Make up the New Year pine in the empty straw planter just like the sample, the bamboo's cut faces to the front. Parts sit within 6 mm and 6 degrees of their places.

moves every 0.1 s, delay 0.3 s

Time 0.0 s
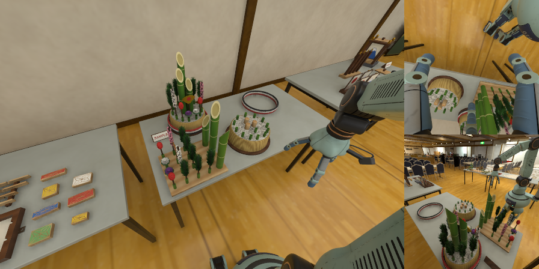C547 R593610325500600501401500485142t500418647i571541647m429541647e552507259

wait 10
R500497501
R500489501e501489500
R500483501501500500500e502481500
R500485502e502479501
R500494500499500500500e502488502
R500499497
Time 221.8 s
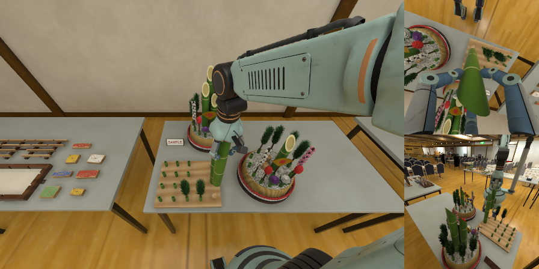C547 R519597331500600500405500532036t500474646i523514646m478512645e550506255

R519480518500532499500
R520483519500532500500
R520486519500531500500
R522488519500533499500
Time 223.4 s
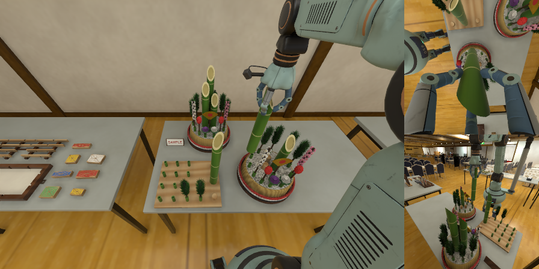C547 R558578359500600500564500577036t500474646i523514646m478512645e551509272

R531517501501533499500
R530523498500532500500
R528529497500532500500
R522537496500531499500
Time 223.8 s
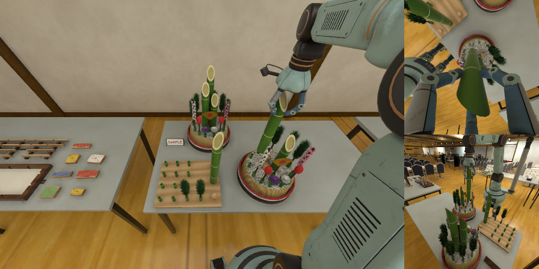C547 R571583361500600500593500538036t500474646i523514646m478512645e554511276

R516541496500528499500
R508535497500519499500
R502525499500509499500
R500512500i481489491m517492493
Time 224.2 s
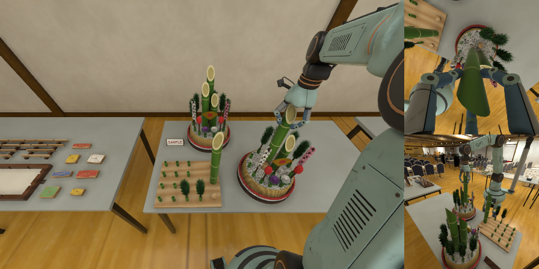C547 R582598360499600500600501490036t500474646i523514646m478512645e557512279

R500503500501501500500
hold
hold
R499499500500499500500
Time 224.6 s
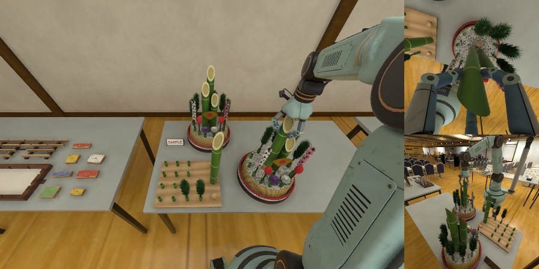C547 R584607360500600500597500477036t500474646i522514646m478513645e559514282

R498500499500495500500
R497502498500492500500
R497503498500492500500
R498504499
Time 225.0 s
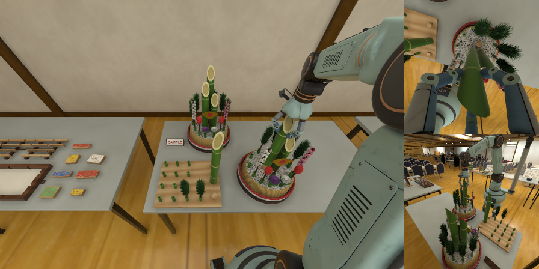C547 R583607359500600501597500478036t500474646i522514646m478513645e558513282

R499505500
R500505500
R500505500
R500505499
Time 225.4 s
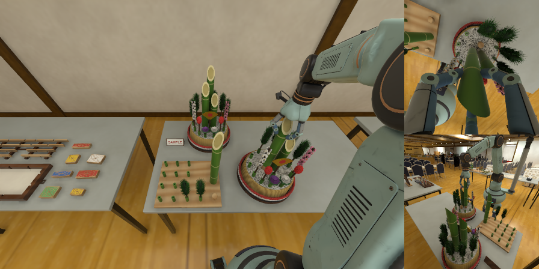C547 R582609359500600501599500486036t500474646i522514646m478513645e558513282

R500505499
R500505500
R500505501
R500505500
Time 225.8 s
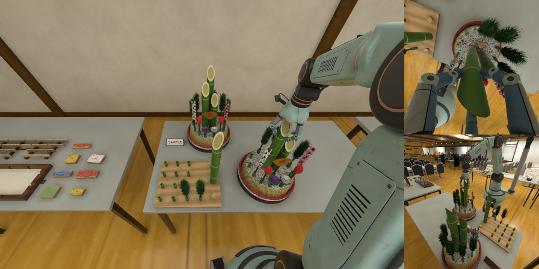C547 R582611359500600501599500486036t500474646i522514646m477513645e558514283

R500506500
R500506500
R500505500
R500505500
